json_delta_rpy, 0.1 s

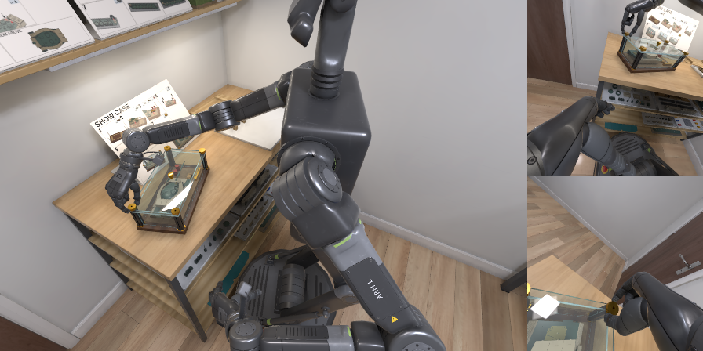R 548 74 127, 3 3 -100, 31 95 4, 12, tips 16 28 125, 15 65 126, 6 45 69, -10 42 62, -21 41 56. L 154 259 54, -21 -72 -66, -97 9 21, 96, tips 15 12 123, 21 -106 124, 4 -106 125, -13 -107 122, -28 -104 102. Base. Camera 43 551 804, 10 -71 -70, -99 -15 1

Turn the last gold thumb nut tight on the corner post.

{"right": {"grip": 0.18, "thumb": {"thumb_x": -2.2, "thumb_y": -0.2, "thumb_z": 0.1}, "index": {"index_x": 2.4, "index_y": 0.1, "index_z": 0.1}}}
